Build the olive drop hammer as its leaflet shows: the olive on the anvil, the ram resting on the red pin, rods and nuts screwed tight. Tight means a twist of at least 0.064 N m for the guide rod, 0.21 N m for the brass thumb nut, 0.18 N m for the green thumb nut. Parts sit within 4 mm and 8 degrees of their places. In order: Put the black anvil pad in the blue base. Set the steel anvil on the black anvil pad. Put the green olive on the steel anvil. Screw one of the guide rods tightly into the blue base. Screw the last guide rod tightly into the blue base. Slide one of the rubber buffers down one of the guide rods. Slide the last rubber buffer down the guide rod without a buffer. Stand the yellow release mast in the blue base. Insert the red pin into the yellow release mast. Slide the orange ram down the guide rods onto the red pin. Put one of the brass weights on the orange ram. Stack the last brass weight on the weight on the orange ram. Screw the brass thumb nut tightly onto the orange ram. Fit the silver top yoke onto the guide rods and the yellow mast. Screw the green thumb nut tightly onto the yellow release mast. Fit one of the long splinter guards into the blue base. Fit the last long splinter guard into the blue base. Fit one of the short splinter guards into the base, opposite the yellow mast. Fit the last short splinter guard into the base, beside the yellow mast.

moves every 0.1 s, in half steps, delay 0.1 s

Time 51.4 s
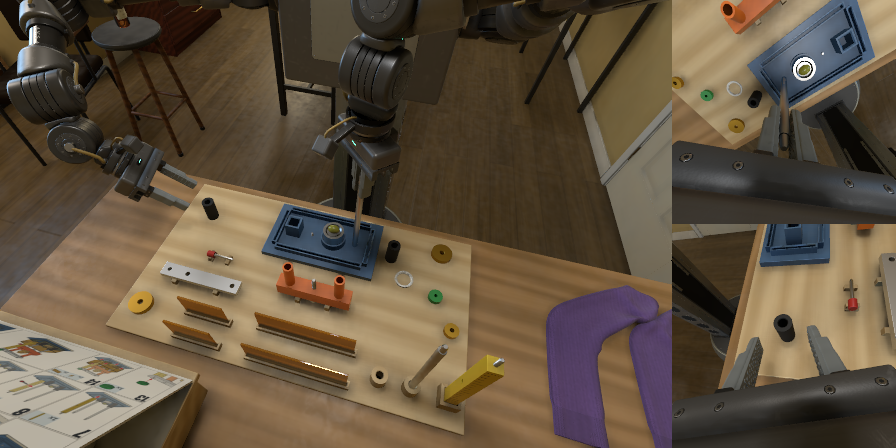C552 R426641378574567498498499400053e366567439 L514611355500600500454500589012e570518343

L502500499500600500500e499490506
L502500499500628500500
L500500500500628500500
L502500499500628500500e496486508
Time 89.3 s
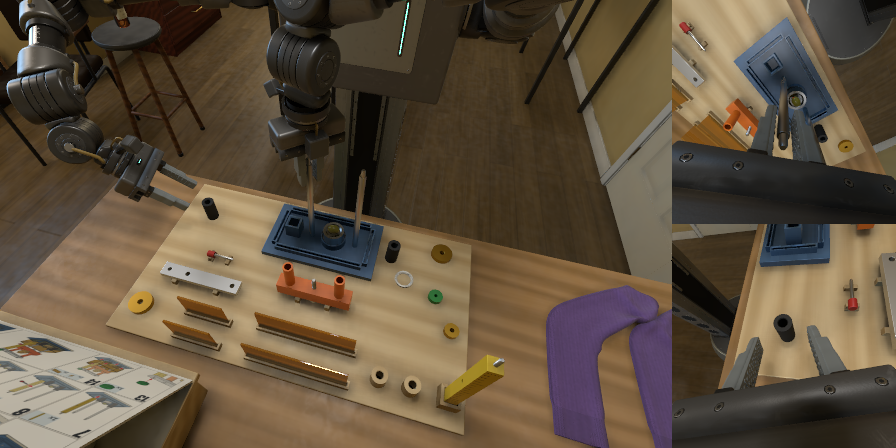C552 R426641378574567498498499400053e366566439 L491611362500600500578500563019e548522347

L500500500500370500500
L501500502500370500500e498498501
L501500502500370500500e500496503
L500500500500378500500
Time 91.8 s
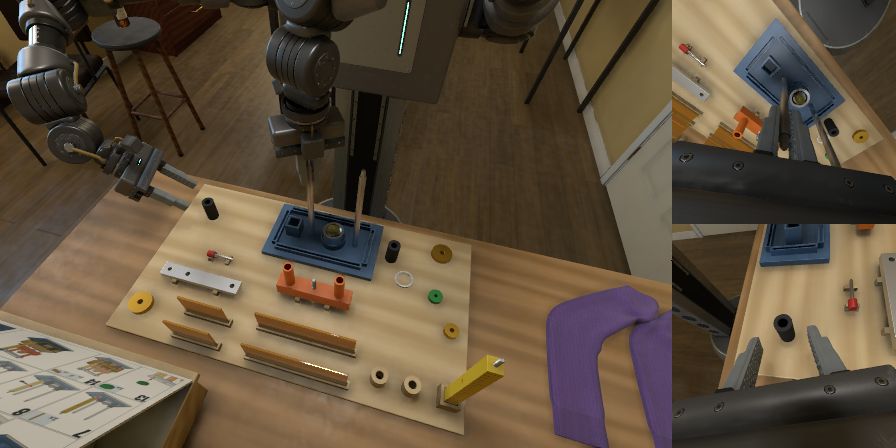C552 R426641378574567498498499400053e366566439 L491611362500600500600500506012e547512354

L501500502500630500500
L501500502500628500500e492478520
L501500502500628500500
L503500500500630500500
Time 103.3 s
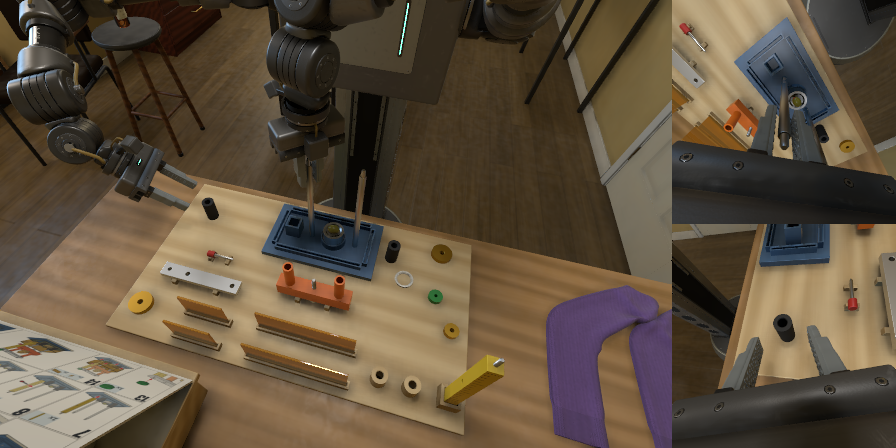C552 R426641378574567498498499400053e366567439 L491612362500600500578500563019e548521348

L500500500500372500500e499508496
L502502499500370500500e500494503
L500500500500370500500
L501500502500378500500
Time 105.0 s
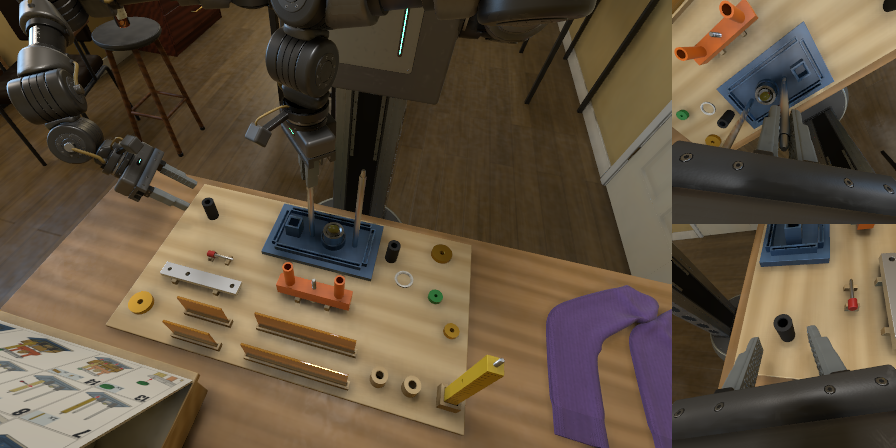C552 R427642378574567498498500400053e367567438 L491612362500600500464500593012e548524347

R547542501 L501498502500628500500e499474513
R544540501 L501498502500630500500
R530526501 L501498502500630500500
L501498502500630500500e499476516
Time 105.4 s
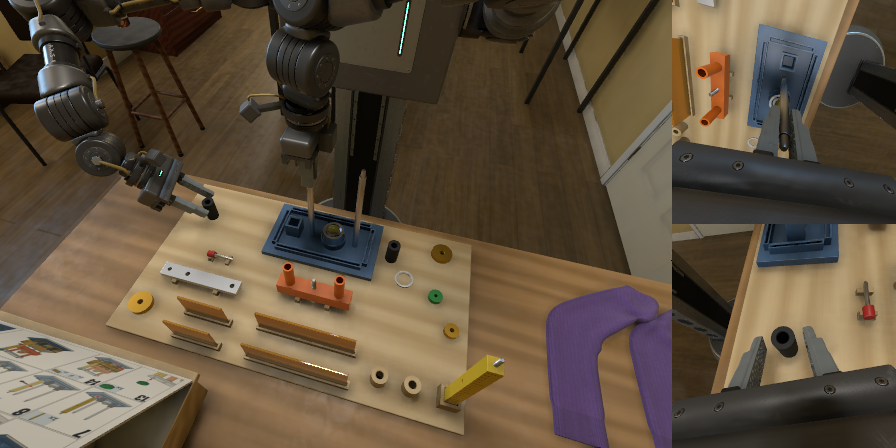C552 R435649378575566499498500400044e368572434 L491612362500600500549500587012e548519349

R502498499498500501500 L501498502500630500500
R500498500 L501498502500630500500
L500498500500628500500e495476518
L500498500500628500500
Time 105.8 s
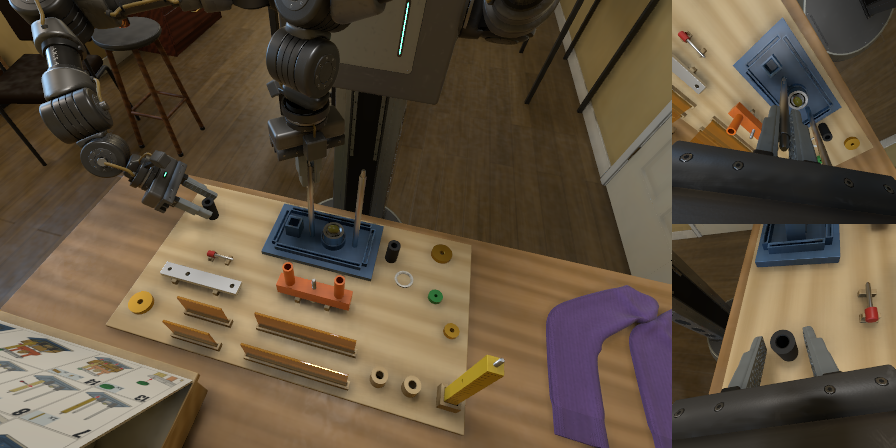C552 R435649378574567499498500400044e368572434 L491612362500600500599500517012e547515352

L501498502500630500500
L501498502500630500500e494476519
L500498500500628500500
L501498502500630500500
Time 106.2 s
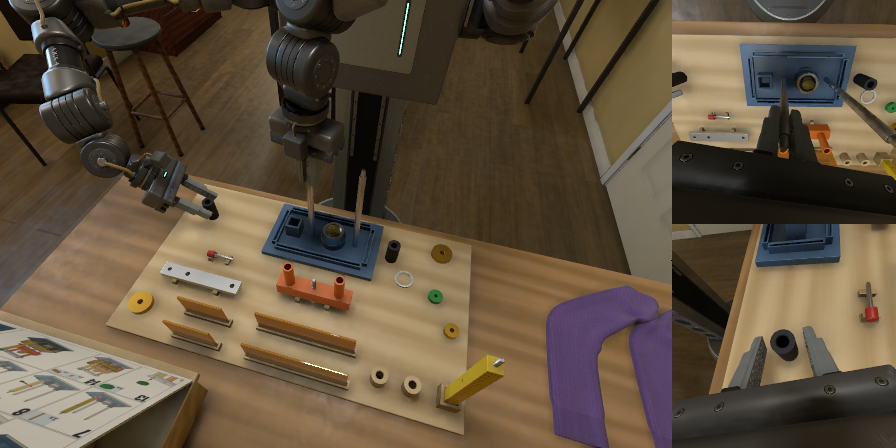C552 R435649378574567499498500400044e368572434 L491612362500600500575500434012e546510356

L501498502500630500500e493478522
L500498500500628500500
L500498500500630500500
L501498502500632500500e492478523
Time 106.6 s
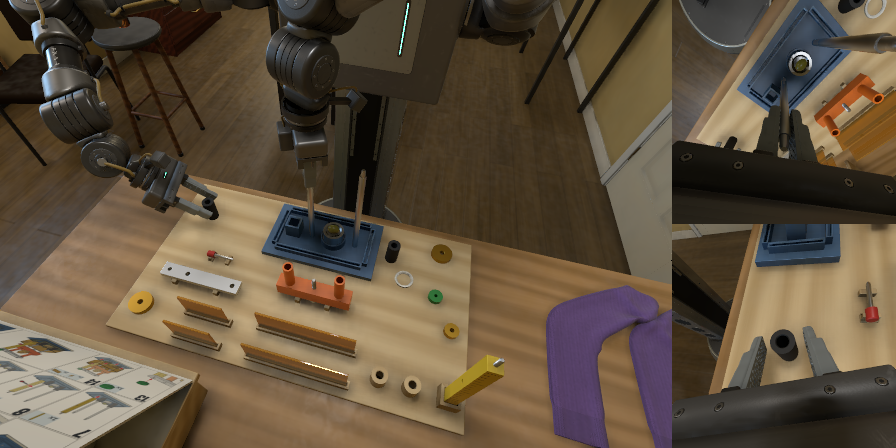C552 R435649378574567499498500400044e368572434 L491612362500600500497500400012e545507360

L501498502500630500500
L501498502500630500500
L501498502500630500500e497494507
L500498500501630502500
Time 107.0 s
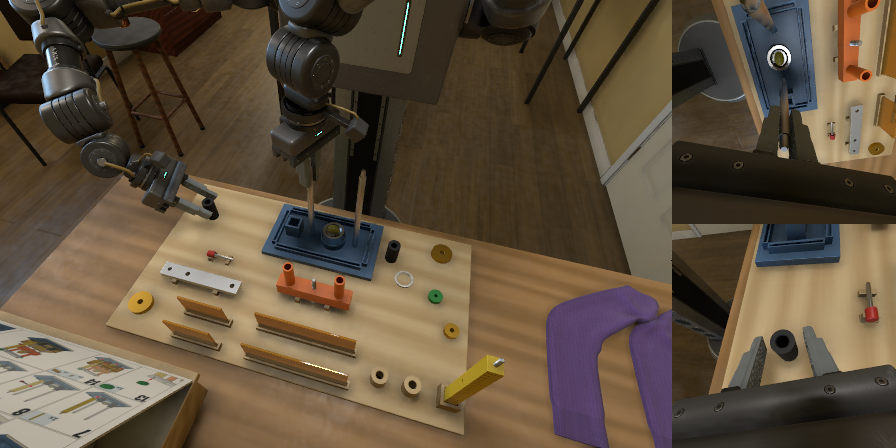C552 R435649378574567499498500400044e368572434 L491612362500600500420500440011e543503363

L501498502503630500500e502500499
L501498502500622500500
L500500500500582500500e498500501
hold
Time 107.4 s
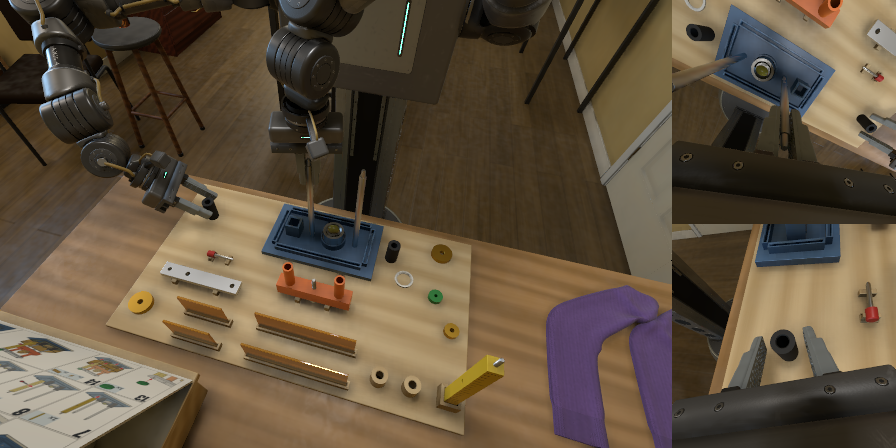C552 R435649378574567499498500400044e368572434 L491612362500600500401500512012e543503364

L502500499500508500500
hold
hold
R500500500500500500477 L502500499500500500511
hold
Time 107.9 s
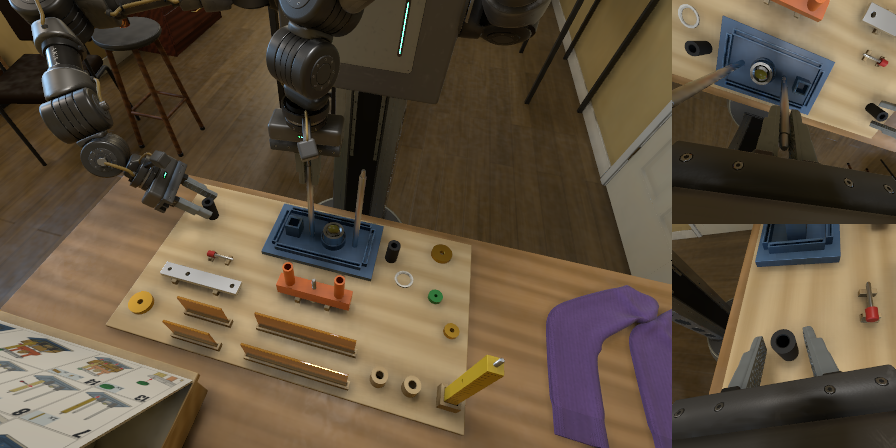C552 R435649378574567499498500400044e368572434 L491612362500600501401500515012e543503364

hold
hold
hold
hold
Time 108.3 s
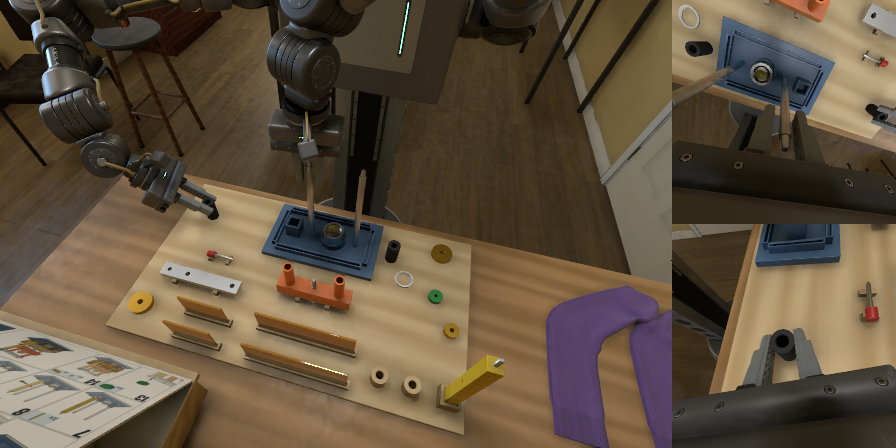C552 R435649378574567499498500400023e368572434 L492612362500600501401500516023e543503364

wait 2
R500482500
R500464500
R502452499
R501458502
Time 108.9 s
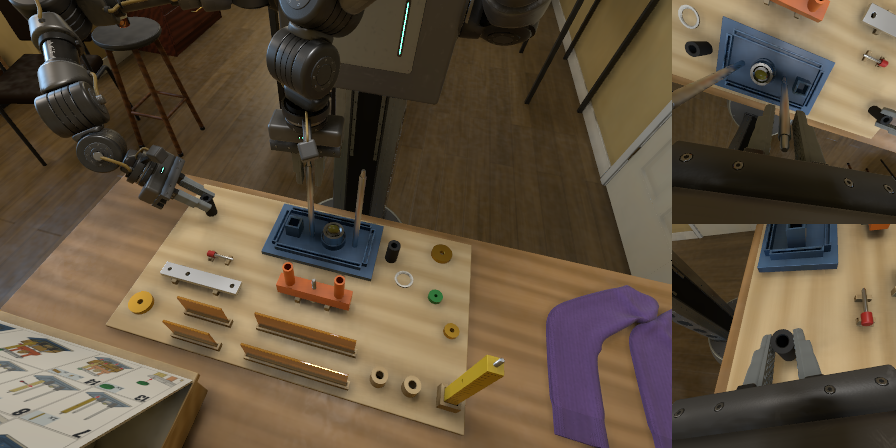C552 R435644378574567498498500400023e367569436 L492612362500600501401500516023e543503363

R501474502
R500490500
hold
hold
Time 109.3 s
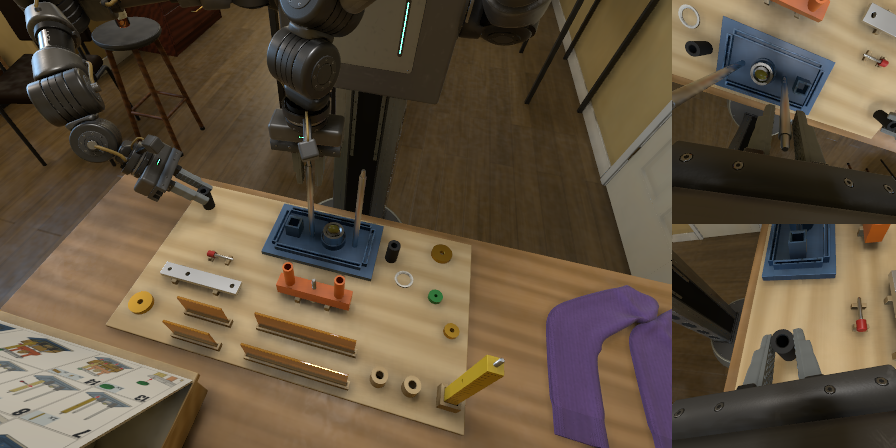C552 R435640378574567499498500400023e367568437 L492612362500600501401500516023e543503363

hold
R519478496e501488494 L500470500500500500522
R541454493500502500500e503480493 L500440500
R568426486500506500500e502472486 L500414497
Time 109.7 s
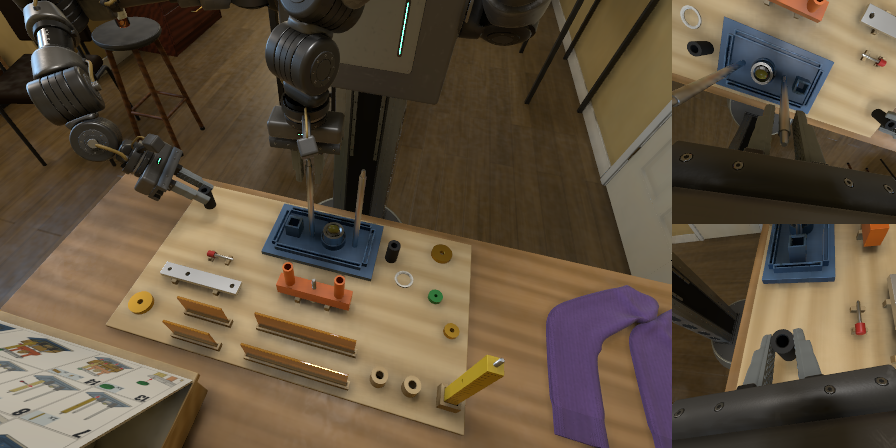C552 R437638377574567499498500400023e367567436 L491608362500600501401500515023e544502364

R586408484500508500500 L503412493504494499500
R597394481500506500500 L500440466519474499500
R597390478500506500500 L500480434534452500500
R596392474 L509506401547436504500
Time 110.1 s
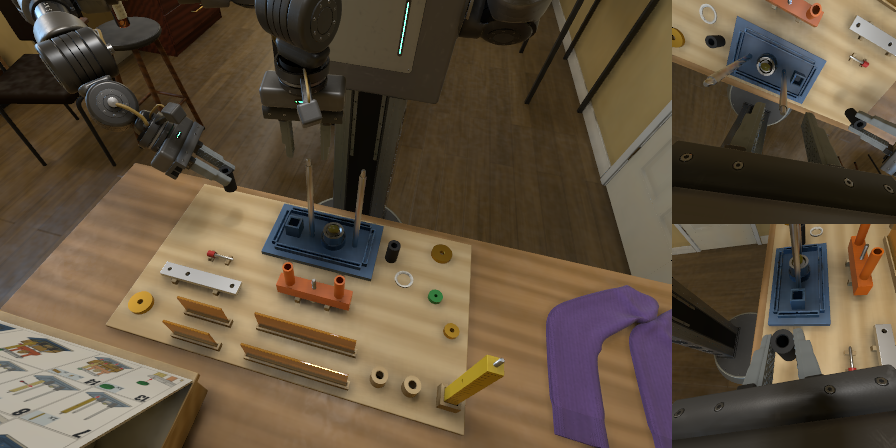C552 R456616374574567495493499400023e369559429 L491594356499599512400499499045e552499363

R595392468502504499500 L522506389552432508500
R595388468502500499500 L551486391551444513500
R596390469e550434426 L577466404545458515500
R599400470499502498500 L597460412540468519500
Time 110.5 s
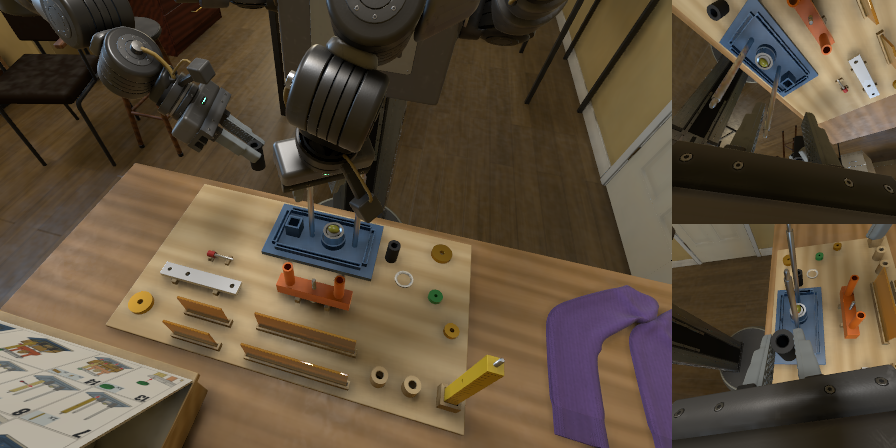C552 R475595367574567495492500400023e377549415 L499592335482589542408500461045e567512347

R600424472499508498500 L602476429535472519500
R585464475499514498500 L594528466529476517500
R563498482500518500500 L582578506521480512500
R534510493500514500500 L568614538513484508500
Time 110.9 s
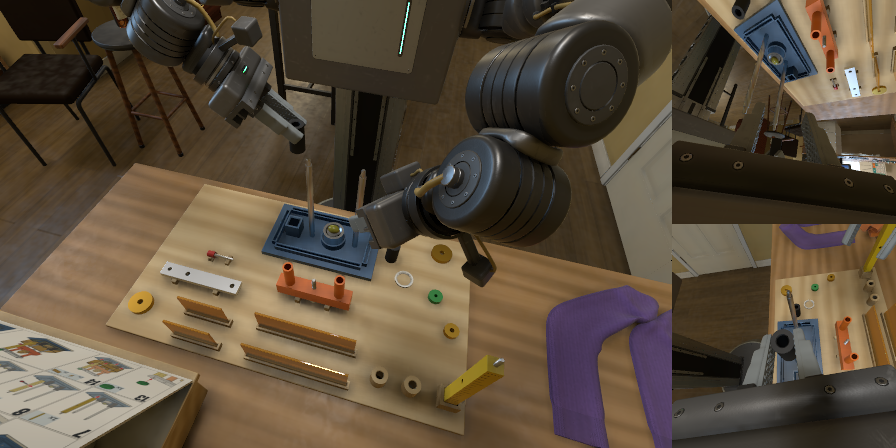C552 R492586362573567488484500401023e387542403 L518596326465576554416500446045e590523340

L559620549509484506500
L555622554509484506500
L555622554507484507500
L554620550507486507500
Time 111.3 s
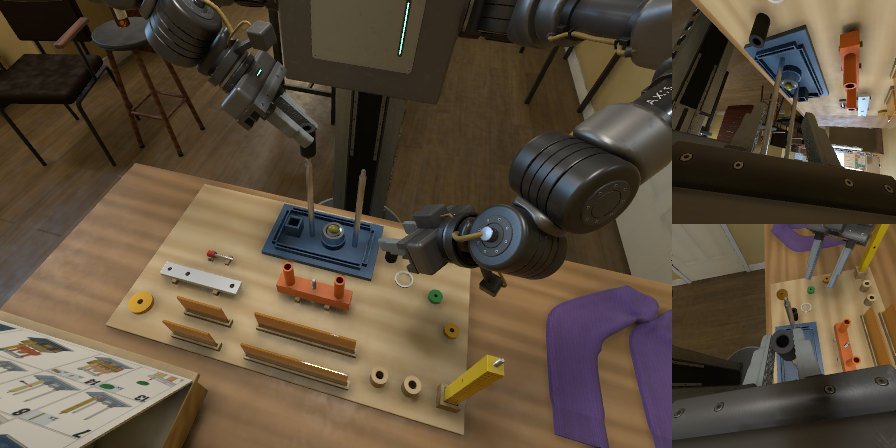C552 R493586362573567486481500402023e387542402 L530620336456571555423500437045e609540337

L552614547506486505500
L542590539506490505500e556578510
L530564528503492505500e544560511
R498500501 L516534516e525534507
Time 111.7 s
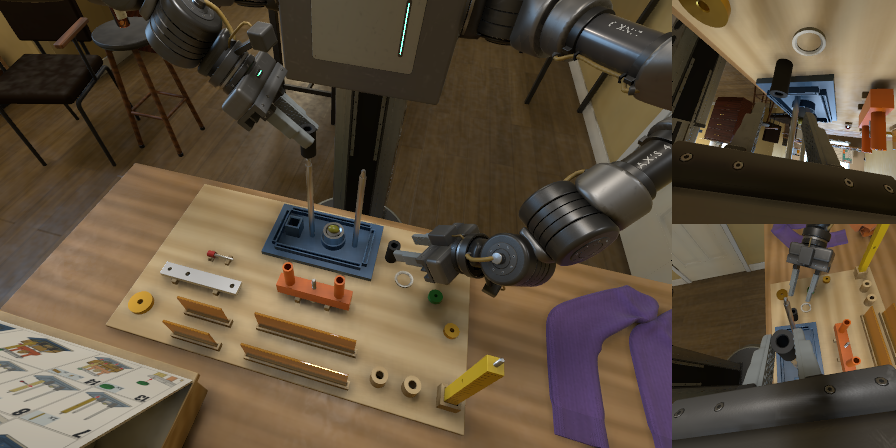C552 R494587362573567486481500402023e387542402 L538638343449567554427500431045e619553338

hold
L500500500
hold
R500500500
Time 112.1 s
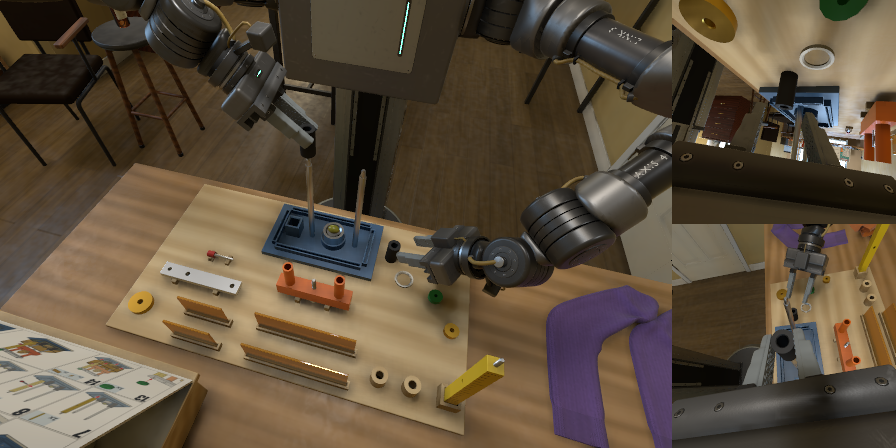C552 R493587362573567486481500402023e387542402 L539641345448567554428500430045e622557339

R500504500 L493508507
R500512500 L481522518
R498526501 L469536529
R498540501 L465540534
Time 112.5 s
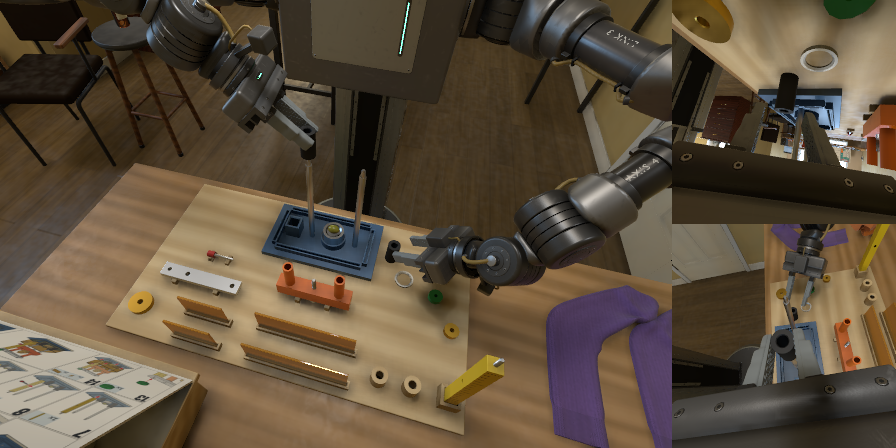C552 R494589362573567486482500402023e387544402 L536644348448567554428500431045e620560338

R498564501 L473534528
R500592500e498556490 L486518515
R500612500e502570489
R500620500e499578491
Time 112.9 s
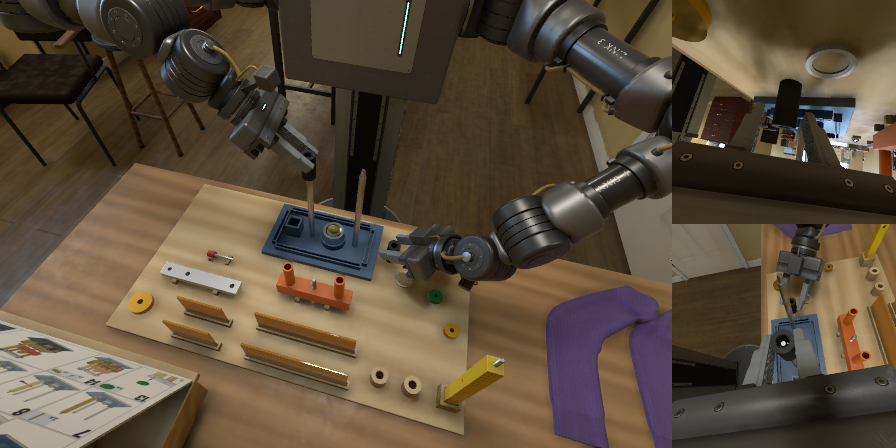C552 R493603362573567486482500402023e387551400 L533649351448567554428500431045e617564337

R498624501e501586494 Le503504500
R498622501e503584498
R501622502e507586500
R501622502e508582501 L500500500
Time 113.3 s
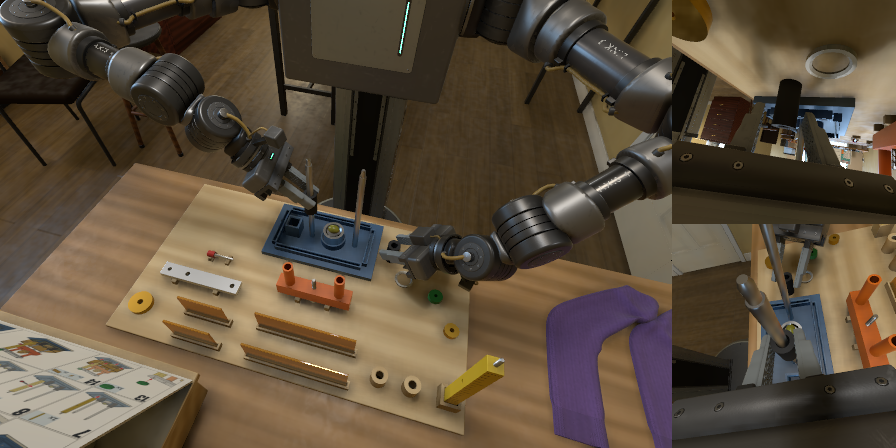C552 R493627362573567487482500402024e387567399 L533649351448567554428500430045e618564337

R501602502 Le497494500
R498568501
R498532501
R498512501
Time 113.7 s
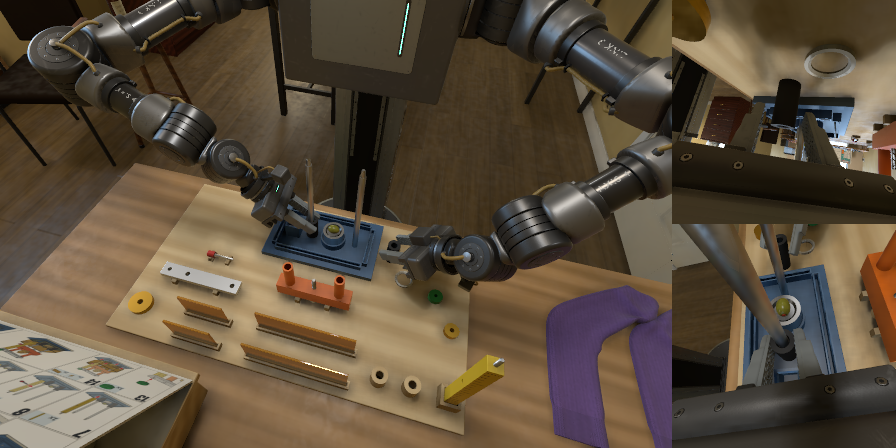C552 R493645362573567486482500402024e389581399 L533649351448567554428500431045e617563337

hold
hold
hold
R500500500500500500508 L500500500500500500477
hold
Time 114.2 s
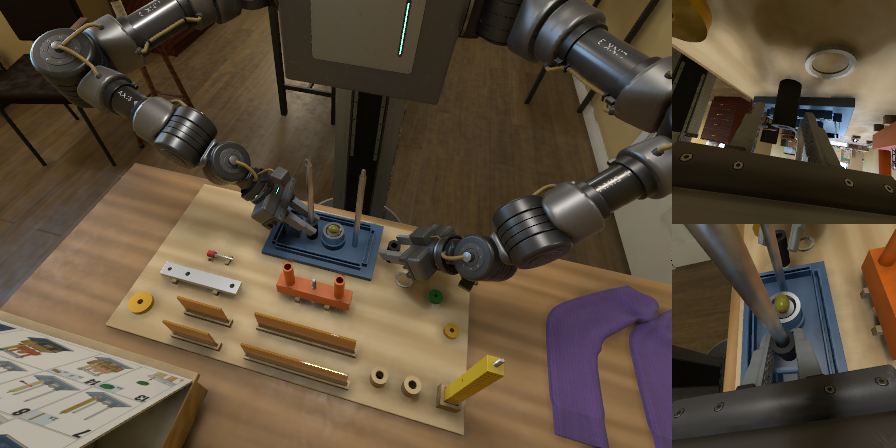C552 R493646362573567486481500402024e389581399 L533649351448567554428500431045e617563337

hold
hold
hold
hold
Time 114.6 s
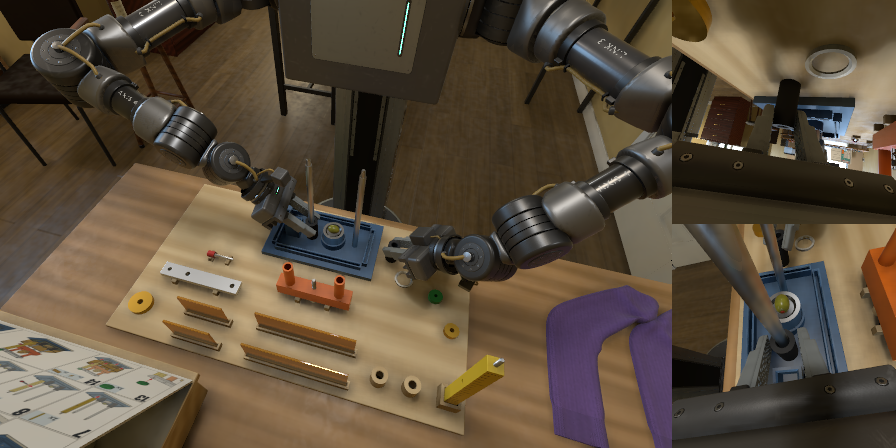C552 R493646362573567486481500402032e389582399 L533649351448567554428500431024e617563337

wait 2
L500482500
L500464500
L500454500
L501460502
L498474501
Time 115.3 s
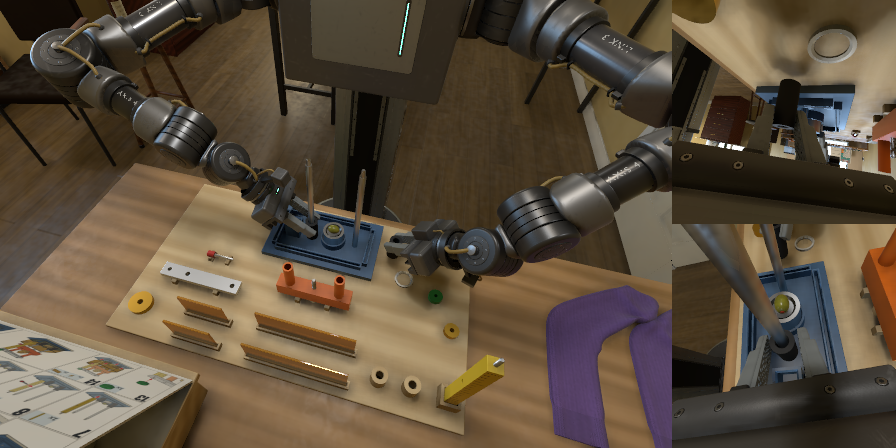C552 R493646362573567486481500402032e389581399 L533643351448567554428500430024e620559338

hold
L500498500
hold
hold
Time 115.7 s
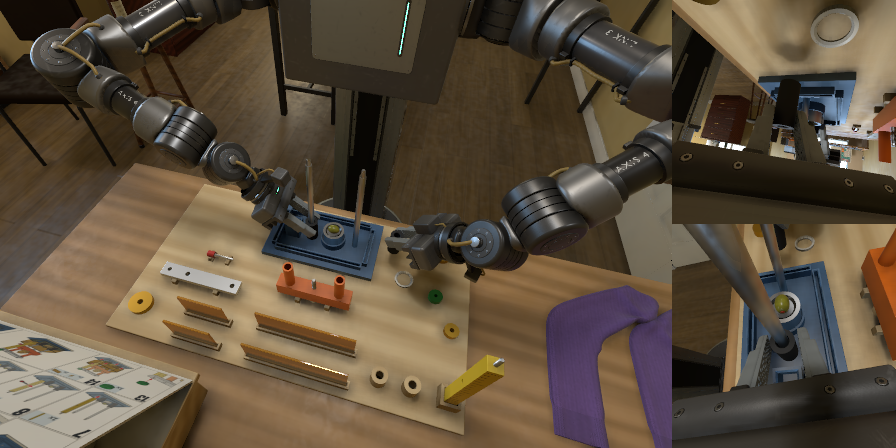C552 R493646362573567486481500402032e389581399 L533640351448567554428500431024e620558338

R488472504 L496474501500498500500
R471448503 L491444501500496500500
R440442498500502500500 L486404505500494500500
R415464494502502499500 L483380507500494500500
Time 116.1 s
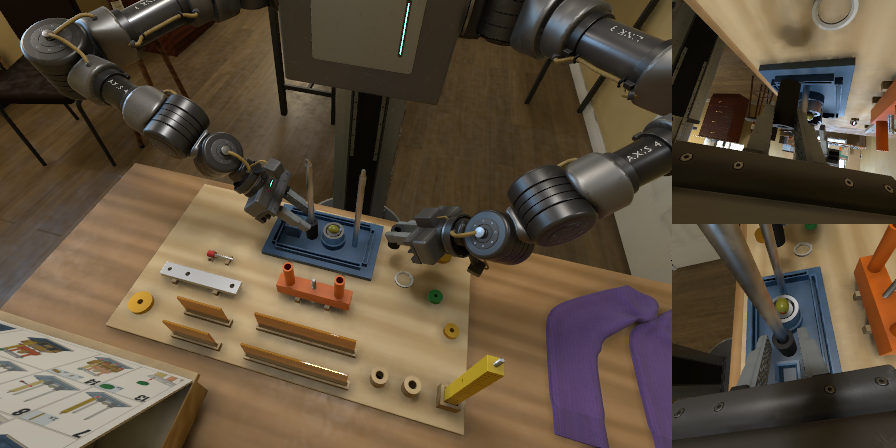C552 R488638362573567486481500402032e385576403 L531631352447567552430500429024e622554340

R385494483500504497500 L480364507500492500500e520428522
R368522475500506497500 L477362506502488499500
R357538471499508498500 L470364509502478499500
R354542470499506498500 L462366512500468500500
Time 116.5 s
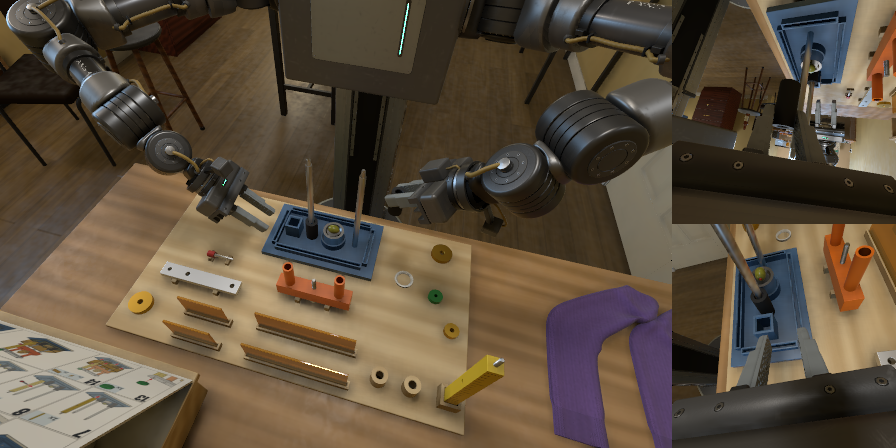C552 R463640358573566483477500403032e375574417 L527604353443567547437501423024e627541344

R356542472499506498500e477498543 L450378516500456500500
R364538473500506497500 L440398515501452502500
R391530476499506498500 L439450511501464502500e480468499
R421524482 L450498506501480502500
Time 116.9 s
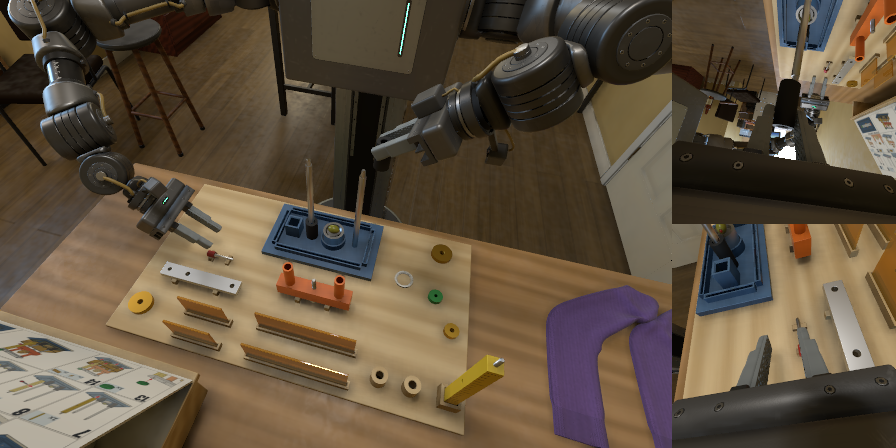C552 R439647354574564480474500403032e372574424 L518585356432567530459500409024e629534347

R459514490500502500500 L471518501
hold
hold
hold
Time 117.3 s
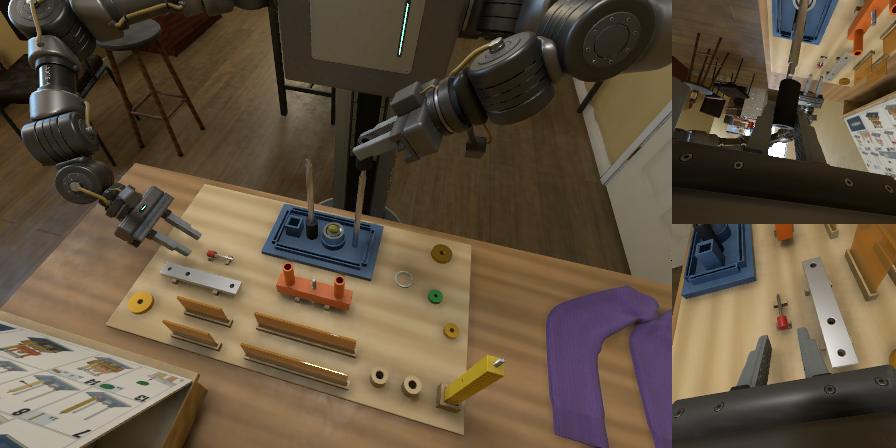C552 R431649352574564479473500404032e372574425 L512586356431567527464501407024e624532345

hold
L497500500
L499502498
R500500500 L500510500
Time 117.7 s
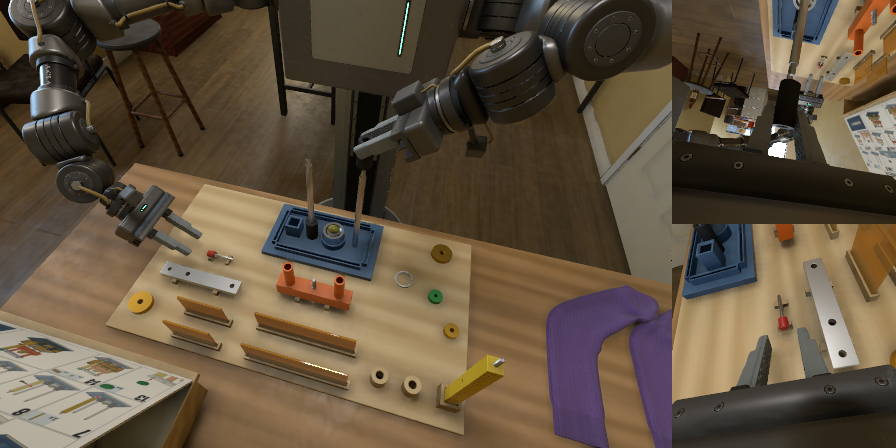C552 R431649352574564479473500404032e372574425 L512586356431567527464500407024e624532345

L501520502
L501534502
L500550500500498500500
L500578500
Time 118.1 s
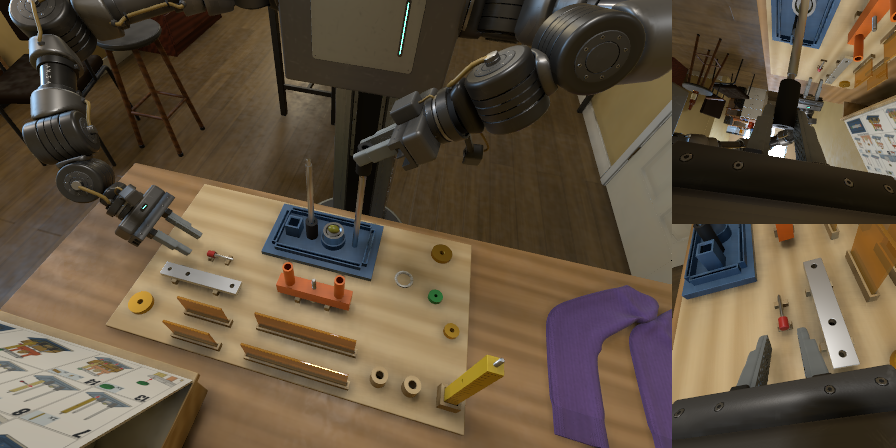C552 R431649352574564479473500404032e372574425 L512591356431567527464500407024e624535344

L500604500e485556479
L502620499
L502624499
L501622502
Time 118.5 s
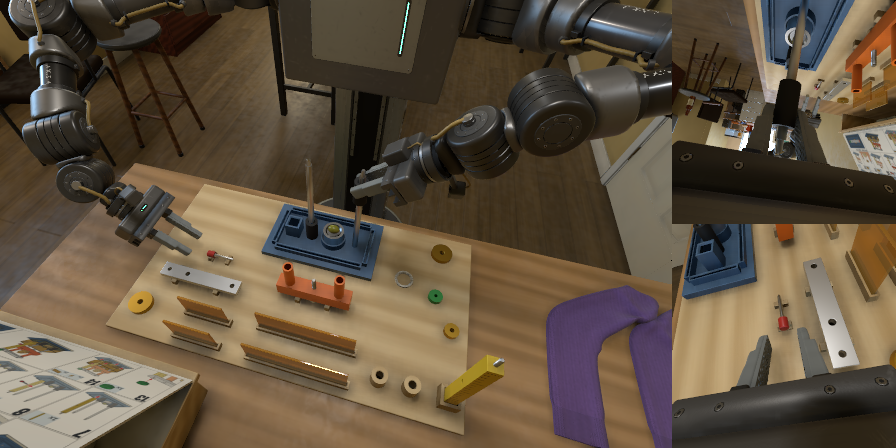C552 R431649352574564479473500404032e372574425 L512612356430567527464501407025e622545341

L501622502
L501622502e482578488
L502616499e483570493
L503584500e485552496
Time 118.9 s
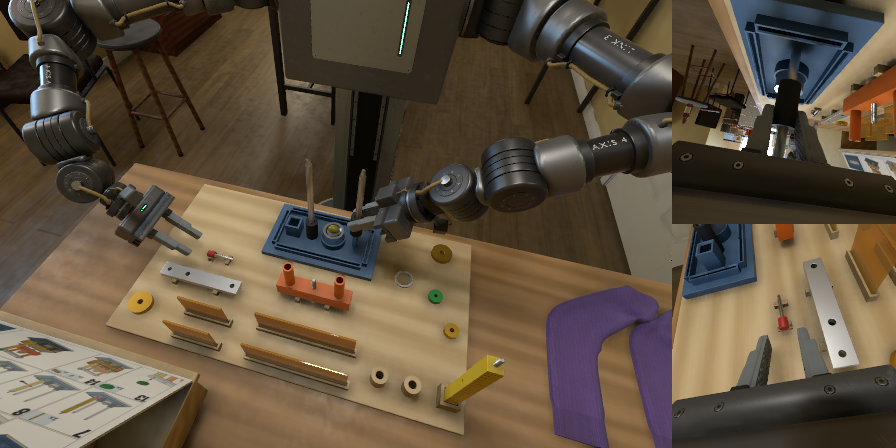C552 R431649352574564479473500404032e372574425 L512639356430566527464501407025e618565337

L501552502e492534499
L500520500e497512500
Le500504500
hold
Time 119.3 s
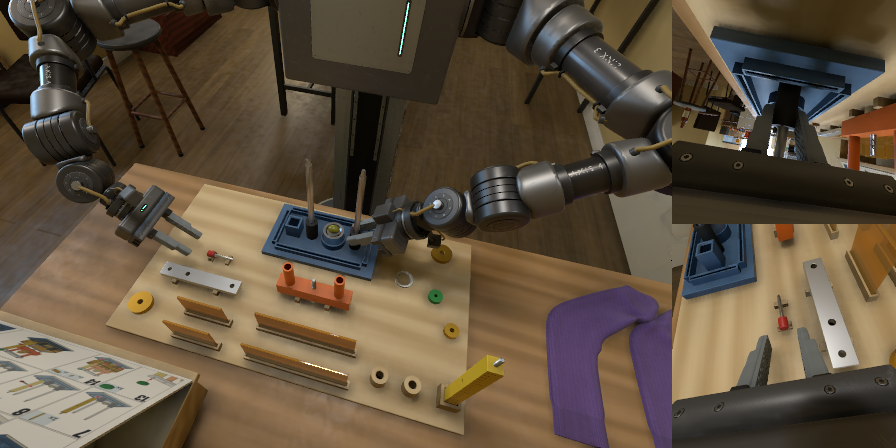C552 R431649352574564479473500404032e372574425 L513645356430566527465500406025e617570337

hold
L500502500499500498513
hold
hold
L500500500
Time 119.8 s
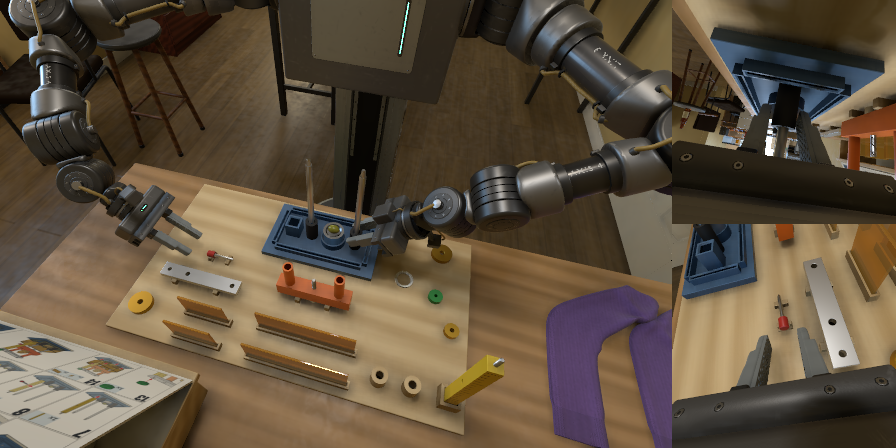C552 R431649352574564479473500404032e372574425 L513646356430567526465500406037e617570337

hold
hold
hold
L511474495
L522450490
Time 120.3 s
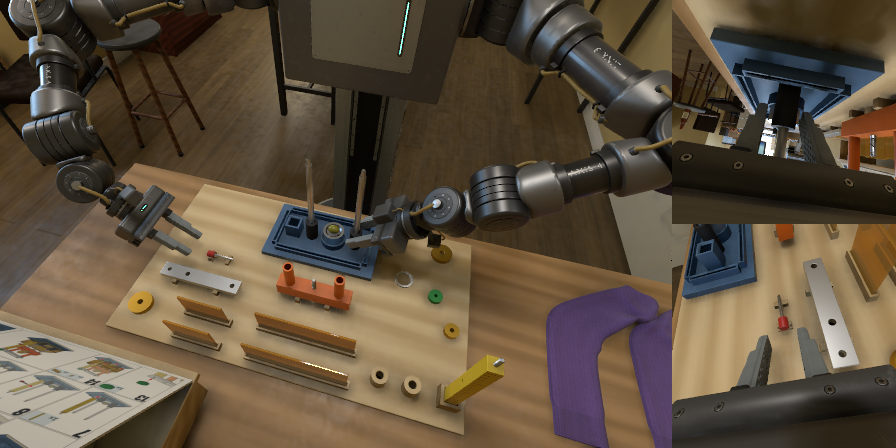C552 R431649352574564479473500404032e372574425 L513644356431567526465500406038e618569337

L532436475499500496500
L536438460498500490500
L541440430493498480500
L546442405489498471500
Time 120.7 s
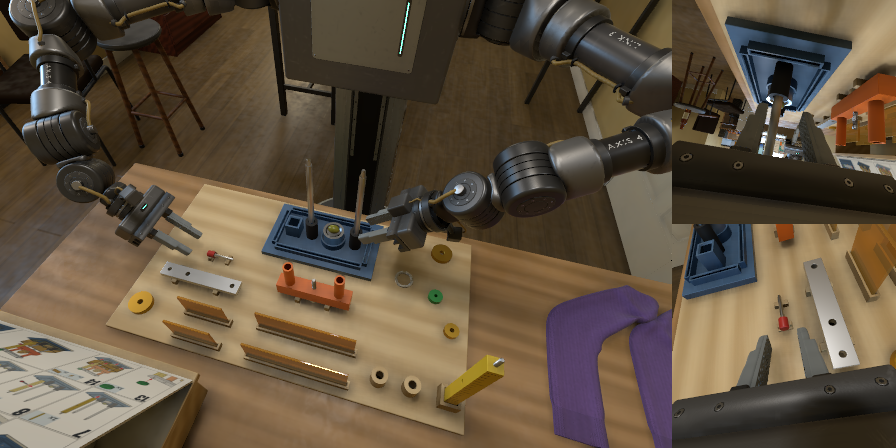C552 R431649352574564479473500404032e372574425 L519633350433570525465500406038e622560339

L550440387488496465500
L552438383488496462500e460402501
L554436379487496460500e445400502
L554436379487496460500
